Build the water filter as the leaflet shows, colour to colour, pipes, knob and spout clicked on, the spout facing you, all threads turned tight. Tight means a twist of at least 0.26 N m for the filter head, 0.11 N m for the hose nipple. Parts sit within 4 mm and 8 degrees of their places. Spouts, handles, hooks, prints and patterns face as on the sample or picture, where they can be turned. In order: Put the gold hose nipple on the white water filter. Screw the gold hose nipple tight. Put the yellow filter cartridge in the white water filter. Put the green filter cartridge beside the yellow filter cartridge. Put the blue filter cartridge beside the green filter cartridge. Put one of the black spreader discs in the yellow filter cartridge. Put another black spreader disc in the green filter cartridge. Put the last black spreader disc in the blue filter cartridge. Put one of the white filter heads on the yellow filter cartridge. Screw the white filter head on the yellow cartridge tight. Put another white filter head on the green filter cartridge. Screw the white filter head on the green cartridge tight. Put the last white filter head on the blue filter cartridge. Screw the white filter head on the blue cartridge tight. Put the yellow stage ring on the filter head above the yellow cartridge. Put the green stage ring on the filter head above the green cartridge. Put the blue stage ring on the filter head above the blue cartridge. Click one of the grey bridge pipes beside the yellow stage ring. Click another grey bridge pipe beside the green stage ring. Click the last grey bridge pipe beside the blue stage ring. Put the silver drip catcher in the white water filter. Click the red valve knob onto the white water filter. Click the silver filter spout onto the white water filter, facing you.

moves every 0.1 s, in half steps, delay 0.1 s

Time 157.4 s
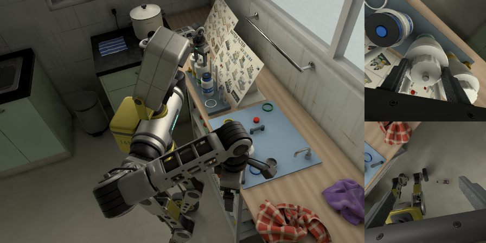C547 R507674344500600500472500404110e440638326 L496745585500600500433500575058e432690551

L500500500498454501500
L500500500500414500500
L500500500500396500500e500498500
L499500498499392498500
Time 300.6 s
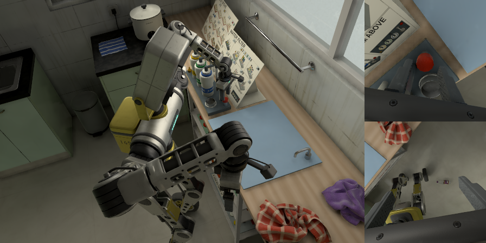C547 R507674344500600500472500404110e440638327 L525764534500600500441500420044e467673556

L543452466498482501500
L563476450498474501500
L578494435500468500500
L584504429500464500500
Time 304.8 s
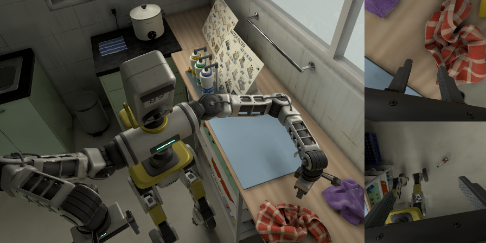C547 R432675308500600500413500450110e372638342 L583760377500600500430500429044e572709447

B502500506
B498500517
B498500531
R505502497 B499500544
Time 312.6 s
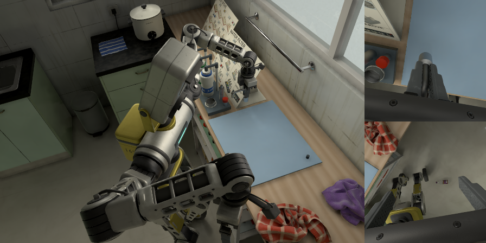C547 R505674323500600500462500408110e436638314 L544748518497600499528500404011e482667537

L431480585
L430482584501498502500
L433482580e434488485
L441484573
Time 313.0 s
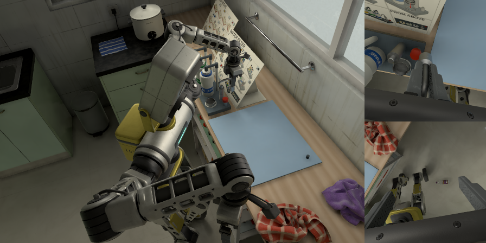C547 R505674323500600500462500408110e436638314 L530744536496600499529500404011e465661534

L448486562
L463490544
L476494527501500502500
L489498513
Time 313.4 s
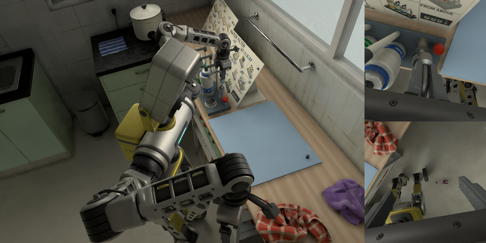C547 R505674323500600500462500408110e436638313 L521742546496600499529500404011e458660532

hold
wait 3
L502498499
hold
L502500499
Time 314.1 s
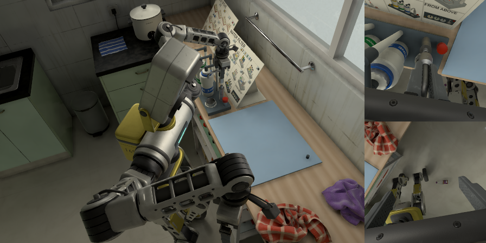C547 R505674323500600500462500408110e436638313 L521741547496600499529500404011e458660532

hold
hold
hold
L501508502499500503500
L499520503498500504500
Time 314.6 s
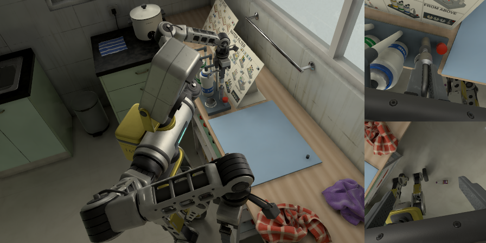C547 R505674323500600500462500408110e436638313 L521742547495600499529500404011e459660532

L499530503498500504500
L500532500499500503500
L500532500
L500530500
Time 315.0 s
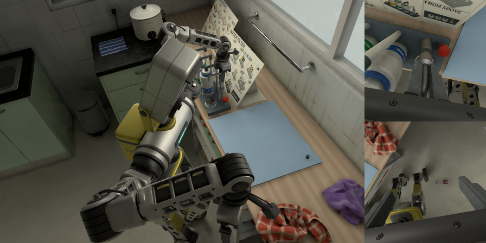C547 R505674323500600500462500408110e436638313 L521749547493600498529500404011e462662534

L500522500
L500514500
hold
hold
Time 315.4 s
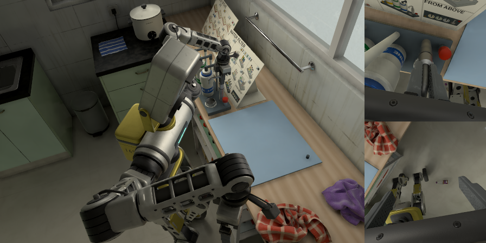C547 R505674323500600500462500408110e436638313 L521752547493600498529500404011e463663534

hold
L500514500e500512504
L500524500
L498538501
L498548501
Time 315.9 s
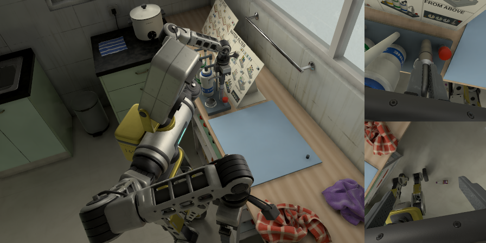C547 R504674323501600501462501408110e436638313 L521752547493600498529500404011e463664535

L498550501
L498548501
L498532501
L498516501
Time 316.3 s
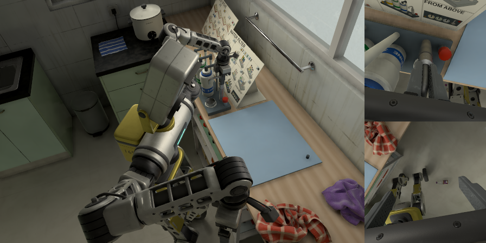C547 R504675322501600501462501408110e436638313 L521752547494600498529500404011e463664535

L498512501
hold
hold
hold
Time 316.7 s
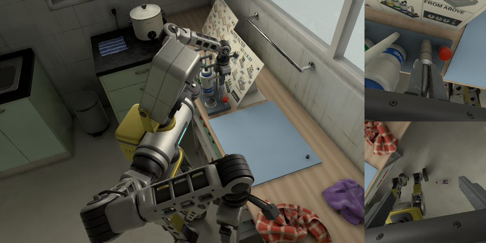C547 R504674323500600500462501408110e436638314 L521752547494600498529500404011e463664534

L500504500
L500496500
L500494500
hold
hold
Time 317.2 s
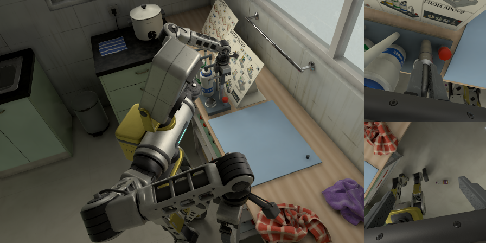C547 R505674323500600500462500408110e436638314 L521752547494600498529500404011e463663534

L500494500499500503525
hold
hold
hold
hold
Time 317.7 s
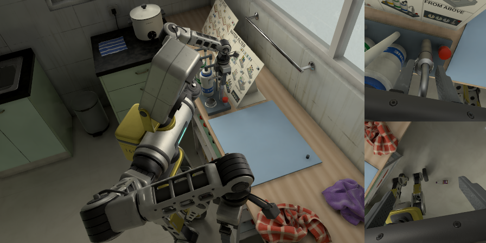C547 R505674323500600500462500408110e436638314 L521751547493600498529500404036e463663534

hold
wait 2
L498502501
hold
hold
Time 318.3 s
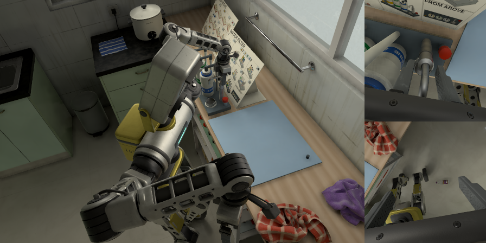C547 R505674323500600500462500408110e436638314 L521752547492600498529500404036e463663534

hold
L500488500
L500472500
L500450500
L500430500499500498500
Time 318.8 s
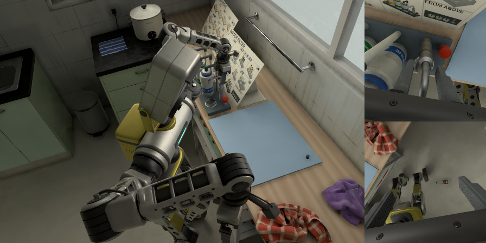C547 R505674323500600500462500408110e436638314 L521749547492600498529500404036e462662534

L500410500501500497500e469482483
L500398500501500495500
L501404502502500492500e471488482
L503418501502500492500e473506493
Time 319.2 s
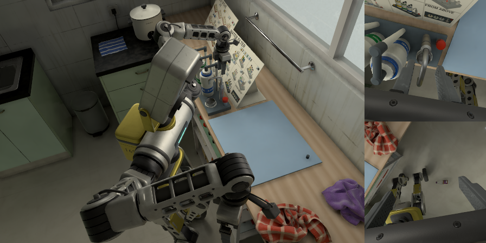C547 R505674323500600500462500408110e436638314 L521728547496600499529500404036e455657529

L503442501501500495500e480518502
L501466502501500497500e490514503
L501484502e497508502
hold
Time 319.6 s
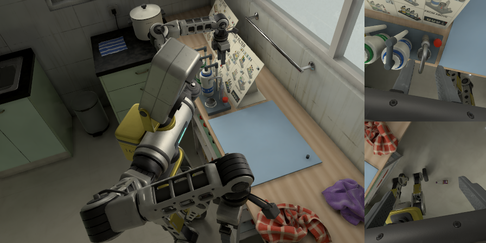C547 R505674323500600500462500408110e436638314 L521717547500600500529500404036e452660529

hold
hold
hold
hold
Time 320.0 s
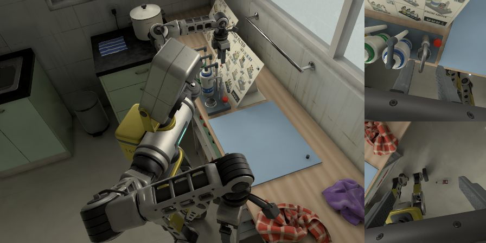C547 R505674323500600500462500408110e436638314 L521716548500600500529500404036e452660529

hold
hold
hold
hold
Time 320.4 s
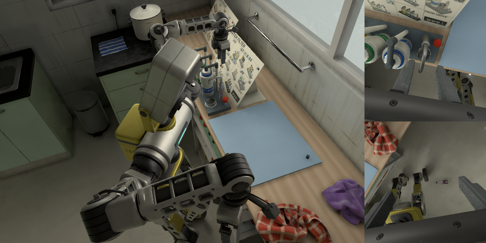C547 R505674323500600500462500408110e436638314 L521716548500600500529500404036e452660529

done
